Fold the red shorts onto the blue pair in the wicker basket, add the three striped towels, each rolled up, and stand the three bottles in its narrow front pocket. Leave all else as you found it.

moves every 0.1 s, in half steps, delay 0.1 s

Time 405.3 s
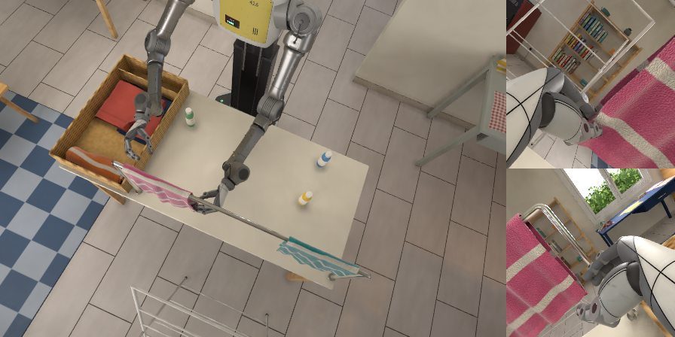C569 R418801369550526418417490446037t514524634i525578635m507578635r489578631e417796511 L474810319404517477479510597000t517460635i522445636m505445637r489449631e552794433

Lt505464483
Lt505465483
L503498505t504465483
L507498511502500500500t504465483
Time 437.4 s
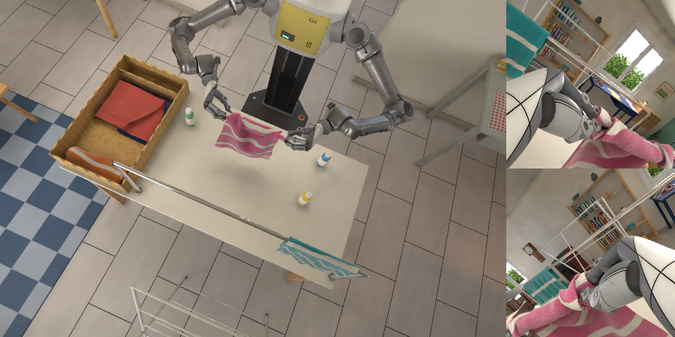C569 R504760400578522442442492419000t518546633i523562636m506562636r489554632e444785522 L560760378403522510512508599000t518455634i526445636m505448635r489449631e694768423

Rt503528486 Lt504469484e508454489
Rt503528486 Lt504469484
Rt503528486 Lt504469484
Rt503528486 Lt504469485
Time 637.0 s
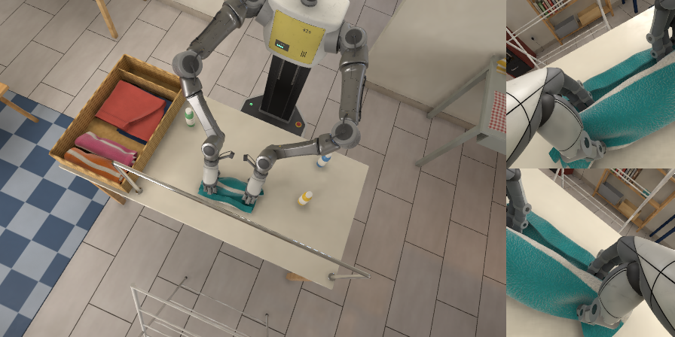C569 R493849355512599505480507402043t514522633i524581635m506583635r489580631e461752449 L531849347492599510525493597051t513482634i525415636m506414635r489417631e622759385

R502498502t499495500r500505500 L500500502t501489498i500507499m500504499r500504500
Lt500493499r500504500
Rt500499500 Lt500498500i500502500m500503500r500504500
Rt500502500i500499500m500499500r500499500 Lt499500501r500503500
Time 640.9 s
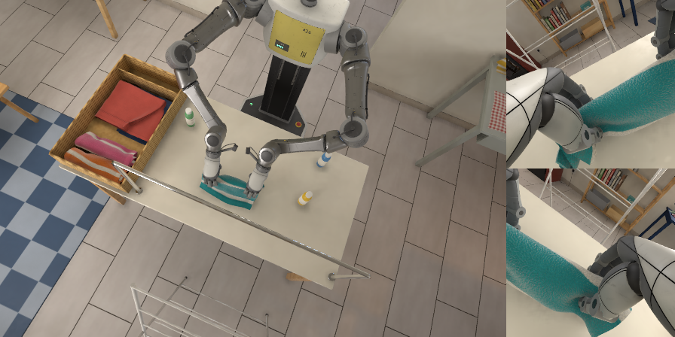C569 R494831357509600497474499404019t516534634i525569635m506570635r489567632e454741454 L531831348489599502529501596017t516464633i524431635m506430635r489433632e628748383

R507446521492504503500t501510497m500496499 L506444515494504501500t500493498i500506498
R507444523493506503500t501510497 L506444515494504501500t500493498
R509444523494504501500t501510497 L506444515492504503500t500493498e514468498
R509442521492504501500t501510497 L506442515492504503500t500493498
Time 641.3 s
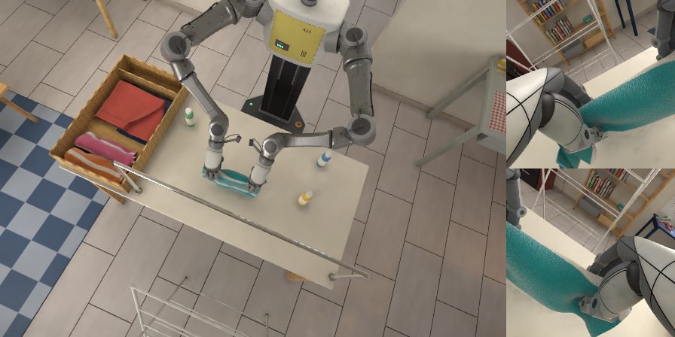C569 R495819361507599490470493405019t516534634i525569635m506569635r489567632e449736458 L532819350488599496531507595017t516464633i525431635m506430635r489434632e633741382

R509442521492506503500t501510497e490470511 L506442515492504503500t500493498
R511444522492506503500t501510498e493472509 L506444515492504503500t500493498
R509442521491504505500t501510498e492476511 L506442513492504503500t500493498
R509440521491504505500t501510498e492474511 L506440515492504503500t500493498
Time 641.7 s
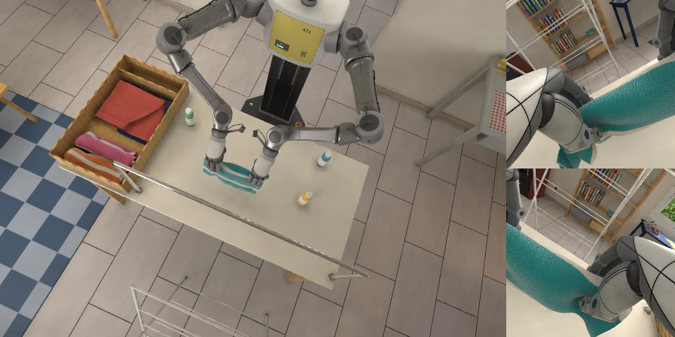C569 R497807365505598483466485407018t516534634i525569635m506569635r489567632e446730462 L533807353485598490534515593017t516464633i525431635m506430635r489434632e637735382

R509440523491506505500t501510497i499494498m500496499r500497500e495472509 L508440515490504503500t500493498
R511440524492506503500t501510497i499493498e497472508 L508440515490504503500t500493498
R509452520493504503500t501510497r500496499e497476508 L508450515492504503500t500493498
R508462515493502503500t501510497 L505460511493504503500t500493498
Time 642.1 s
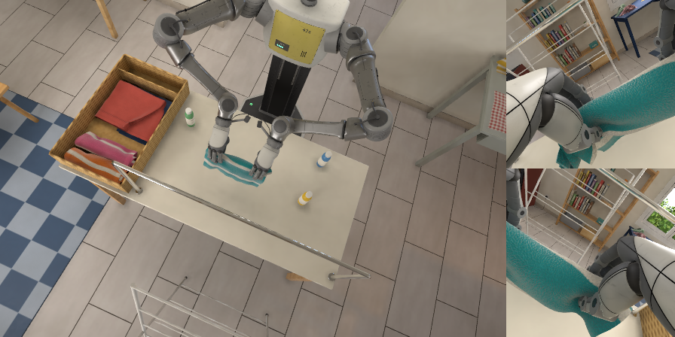C569 R499794370502597476463478410018t516535634i525569635m506569635r489566632e445723465 L535794356483597483536522591016t516463633i525431635m506430635r489434632e641728383

R505478509t501510497 L503478507t500493498
Rt501510497 Lt500493498
R500498502t501510497 Lt500493498
Rt501510497 Lt500493498
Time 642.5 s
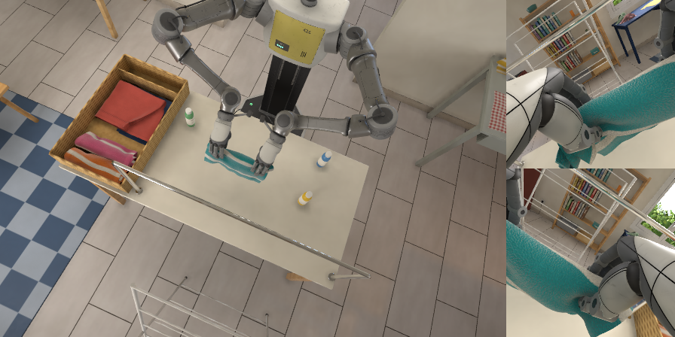C569 R499790371501597474463476410018t516534634i525569635m506569635r489566632e444722465 L535790356481596481537524590016t516463633i525431635m506430635r489434632e642727383

Rt501510497 Lt500493498
Rt501510497 Lt500493498
Rt501510497 Lt500493498
Rt501511497 Lt500493498
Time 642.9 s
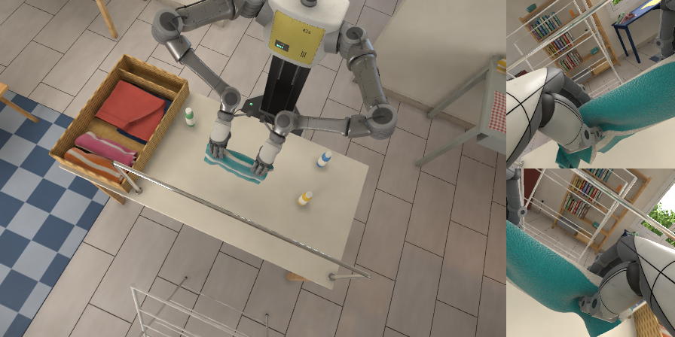C569 R499790371501597474463476410018t516534634i525569635m506569635r489566632e444722465 L535790356481596482537524590016t516463633i525431635m506430635r489434632e642727383

Rt501511497 Lt500493498
Rt501511497 Lt500493498
Rt501510497 Lt500493498
Rt501510497 Lt500493498
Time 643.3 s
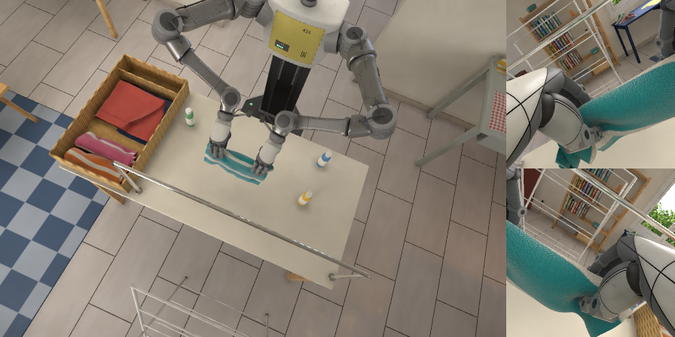C569 R499790371501597474463476410018t516534634i525569635m506569635r489566632e444722465 L535790356481597482537524590016t516463633i525431635m506430635r489434632e642727383

Rt501511497 Lt500493498
Rt501511497 Lt500493498
Rt501511497 Lt500493498
Rt501511497 Lt500493498
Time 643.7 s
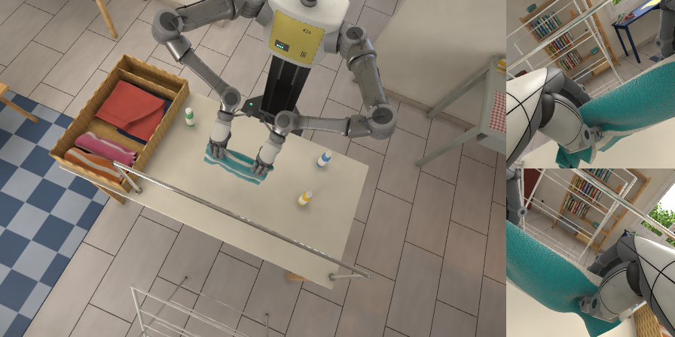C569 R499790371501597474463476410018t516534634i525569635m506569635r489566632e444722465 L535790356481597482537524590016t516463633i525431635m506430635r489434632e642727383

Rt501511497 Lt500493498
Rt501511497 Lt500493498
Rt501511497 Lt500493498
Rt501511497 Lt500493498
Rt501511497 Lt500493498
Rt501511497 Lt500493498
Rt501511497 Lt500493498
Rt501511497 Lt500493498
Rt501511497 Lt500493498 B500496500
Rt501511497 Lt500493498 B500489500
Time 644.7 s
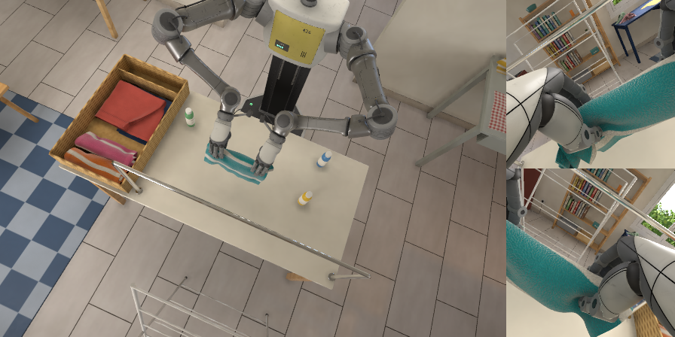C569 R499790371500597474463476410018t516534634i525569635m506569635r489566632e444722466 L535790357481596482537524590016t516463633i525431635m506430635r489434632e641727383

Rt501511497 Lt500493498 B500482500
Rt501511497 Lt500493498 B500475500
Rt501511497 Lt500493498 B500468500
Rt501511497 Lt500493498 B500462500
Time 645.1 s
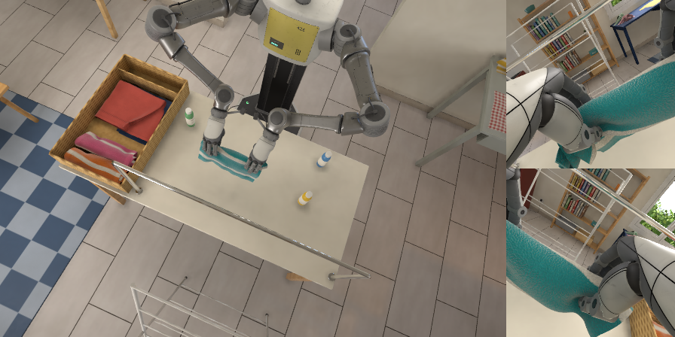C569 R489790375500597474463476410018t516534634i525569635m506569635r489566632e434722470 L525790361481596482537524590016t516463633i525431635m506430635r489434632e631727387

Rt501511497 Lt500493498 B500456500
Rt501511497 Lt500493498 B500451500
Rt501511497 Lt500493498 B500446500
Rt501511497 Lt500493498 B500441500
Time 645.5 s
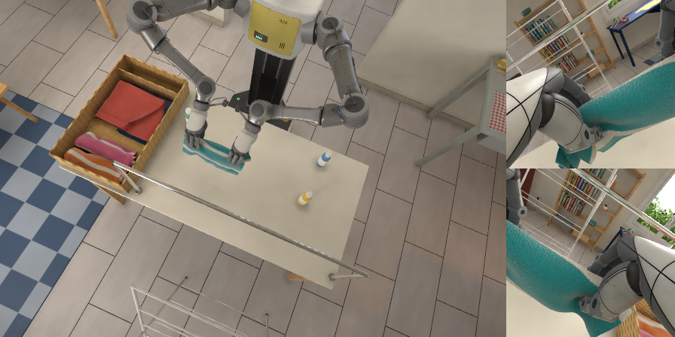C569 R469790383500597474463476410018t516534634i525569635m506569635r489566632e414722478 L505790369481596482537524590016t516463633i525431635m506430635r489434632e611727396

Rt501511497 Lt500493498 B500437500
Rt501511497 Lt500493498 B500434500
Rt501511497 Lt500493498 B500432500
Rt501511497 Lt500493498 B500430500
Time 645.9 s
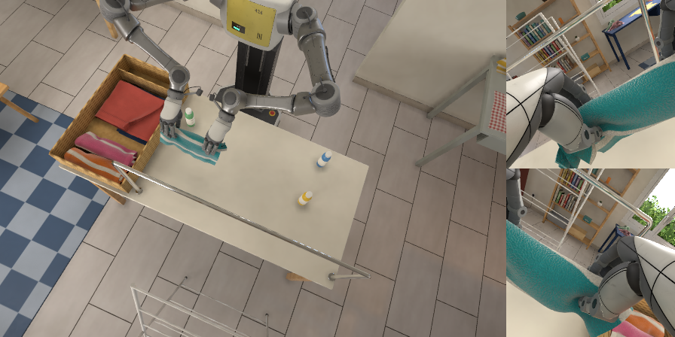C569 R442790394500597474463476410018t516534634i525569635m506569635r489566632e388722489 L478790380481596482537524590016t516463633i525431635m506430635r489434632e585727407

Rt501511497 Lt500493498 B500430500
Rt501511497 L500498502t500493498 B500430500
Rt501511497 Lt500493498 B500430500
Rt501511497 Lt500493498 B500431500
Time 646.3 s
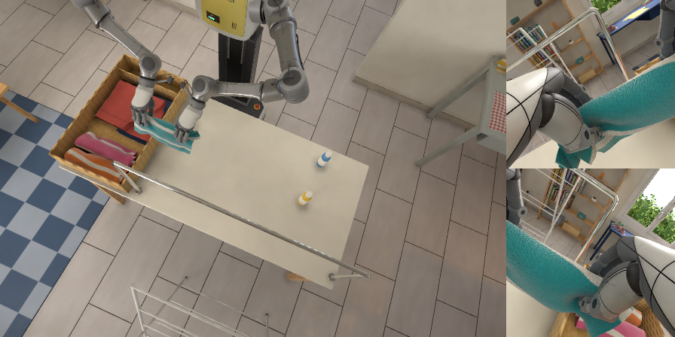C569 R413790406501597474463476410018t516534634i525569635m506569635r489566632e359722501 L449790392481597481537524590016t516463633i525431635m506430635r489434632e556727418

Rt501511497 Lt500493498 B500432500
Rt501511497 Lt500493498 B500435500
Rt501511497 Lt500493498 B500440500
Rt501511497 Lt500493498 B500443500
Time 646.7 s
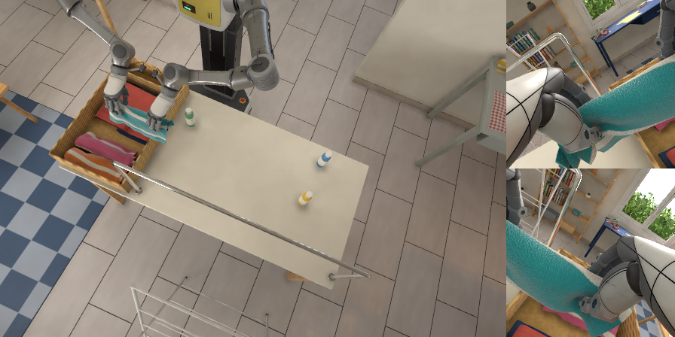C569 R386790417501597474463476410018t516534634i525569635m506569635r489566632e332722512 L422790403482597481537524590016t516463633i525431635m506430635r489434632e529727429

Rt501511497 Lt500493498 B500447500
Rt501511497 Lt500493498 B500453500
Rt501511497 Lt500493498 B500459499
Rt501511497 Lt500493498 B500465500
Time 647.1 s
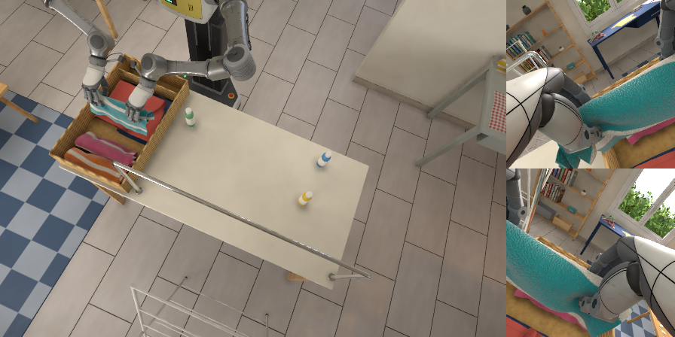C569 R366790426501597474463476410018t516534634i525569635m506569635r489566632e312722520 L402790411482597481537524590016t516463633i525431635m506430635r489434632e509727437

Rt501511497 Lt500493498 B500471500
Rt501511497 Lt500493498 B500478500
Rt501511497 Lt500493498 B500485500
Rt501511497 Lt500493498 B500492500
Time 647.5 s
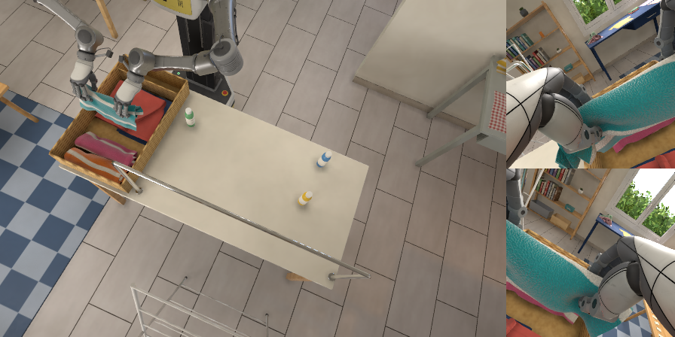C569 R357790429501597474463476410018t516534634i525569635m506569635r489566632e303722524 L393790415482597481537524590016t516463633i525431635m506430635r489434632e500727441

Rt501511497 Lt500493498
Rt501511497 Lt500493498
Rt501511497 Lt500493498
Rt501511497 Lt500493498
